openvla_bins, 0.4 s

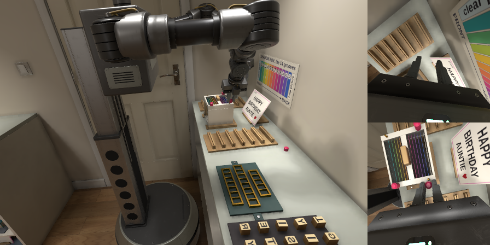R 241 -118 930, 6 57 82, 99 -10 0, 17. L 362 -263 1107, 19 80 56, 74 26 -63, 38. Base. Camera 515, -8 -88 -47

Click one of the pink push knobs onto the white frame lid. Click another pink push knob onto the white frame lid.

128 127 133 128 128 128 0 128 128 128 128 128 128 88 128 128 128
